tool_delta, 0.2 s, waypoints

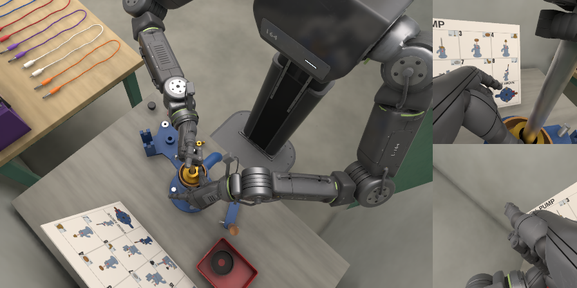R 48 588 197, 82 -2 -58, -58 -1 -82, 0, tips 46 84 66, 19 38 45, 4 38 44, -11 36 40, -24 32 46. L -15 742 191, -54 67 51, 69 -1 73, 67, tips 11 17 100, 12 -89 104, 5 -36 62, -8 -34 56, -18 -33 50. Base. Camera 962, 9 92 38, 100 -9 0

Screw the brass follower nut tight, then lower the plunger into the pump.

R500499500500498501500t500500500i500504501m500504500r500502498l500500498 L495491494500500500485t502491504i500500500m500500500l500500500 B500500500
